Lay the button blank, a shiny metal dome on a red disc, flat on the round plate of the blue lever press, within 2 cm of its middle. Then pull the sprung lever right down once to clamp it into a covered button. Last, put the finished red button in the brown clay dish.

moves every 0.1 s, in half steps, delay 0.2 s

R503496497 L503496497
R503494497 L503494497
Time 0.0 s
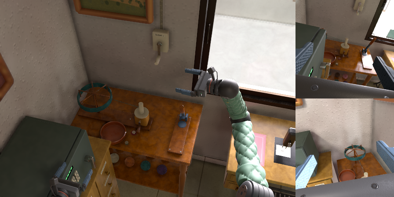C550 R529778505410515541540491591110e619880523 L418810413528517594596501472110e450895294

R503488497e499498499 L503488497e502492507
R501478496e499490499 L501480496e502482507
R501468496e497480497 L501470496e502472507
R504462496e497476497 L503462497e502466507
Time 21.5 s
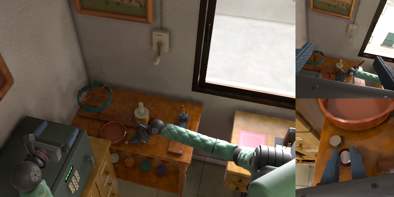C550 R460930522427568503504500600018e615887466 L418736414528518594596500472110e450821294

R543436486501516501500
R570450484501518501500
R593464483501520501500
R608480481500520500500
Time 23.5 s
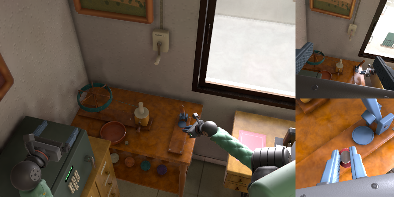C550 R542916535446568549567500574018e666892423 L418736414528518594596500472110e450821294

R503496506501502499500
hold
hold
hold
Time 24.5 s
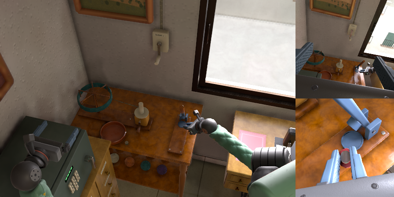C550 R543917539448568551570500572018e663893424 L418736414528518594596500472110e450821294

R493504510
R487512523
R481518535
R480520536
R483518530
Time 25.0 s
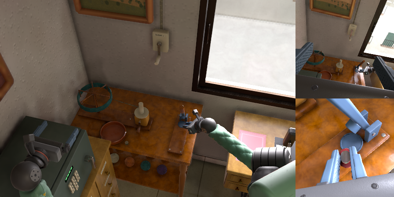C550 R542918542448568551570500572018e662893426 L418736413528518594596501472110e450821294

R487514523
R493510516
R497508509
hold
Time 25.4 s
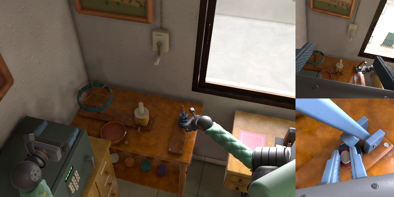C550 R538923549448568551570500572018e657894431 L418736414528518594596500472110e450821294

hold
R501498499
hold
R501496499499500501513
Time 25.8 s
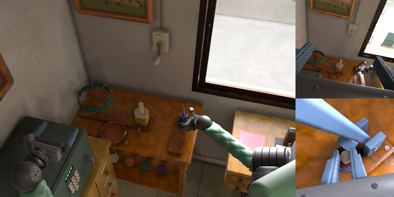C550 R538924550448568551570500572018e656894432 L418736413528518594596501472110e450821294

hold
hold
hold
R503494494
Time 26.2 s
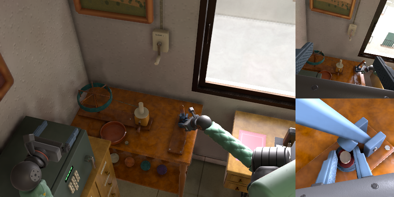C550 R538924550447568551570501572031e656894433 L418736414528518594596500472110e450821294

R510486487
R519472480500498500500e521490501
R532458475500496500500
R543444475500496500469
